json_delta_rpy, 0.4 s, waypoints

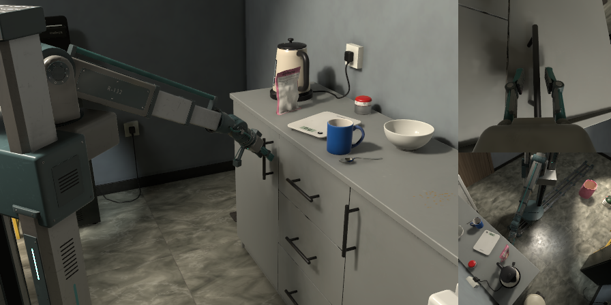R 781 -276 241, 68 -21 -71, 30 95 0, 39. Base. Camera -827 -957 1004, 82 42 -39, 45 -89 -3

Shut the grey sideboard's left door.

{"arm": {"position": {"x": -6.0, "y": 2.5, "z": 0.9}, "rotation": {"roll": 0.1, "pitch": 0.1, "yaw": 0.0}, "grip": 0.48}, "base": {"forward": 0.0, "left": 0.1, "turn_left": 0.0}}
